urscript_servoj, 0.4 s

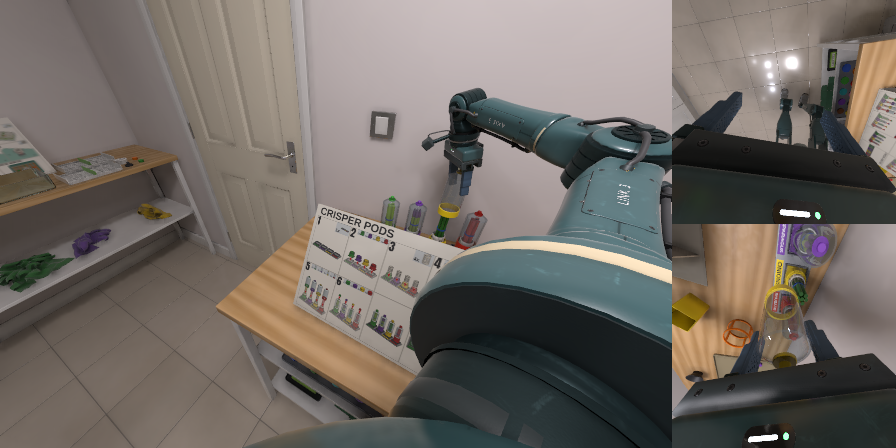R joints 1 100 0 67 -93 100 -75, 305 -702 287, -14 -15 -98, 77 -64 -1, 58. L joints 129 43 -111 89 117 -97 43, 473 236 385, 0 0 -100, 0 -100 0, 110. Torso joints 428. Base. Head -41 36. Camera 96 -58 571, 61 -53 -59, -66 -75 0
servoj([0.0233, 1.7504, 0.0041, 1.1613, -1.6193, 1.7367, -1.3099]) # right
rq_move(121) # right
servoj([2.2437, 0.7418, -1.9358, 1.5514, 2.0492, -1.6940, 0.7486]) # left
rq_move(0) # left
set_torso([0.428])
set_base([0.000, 0.000, 0.0000])
set_head([-0.7160, 0.6247])

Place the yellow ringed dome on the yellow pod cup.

servoj([-0.4908, 1.9165, 0.1955, 0.8429, -1.3424, 1.6044, -1.2987]) # right
rq_move(129) # right
servoj([2.2444, 0.7397, -1.9352, 1.5488, 2.0506, -1.6962, 0.7486]) # left
set_torso([0.426])
set_head([-0.7183, 0.6246])
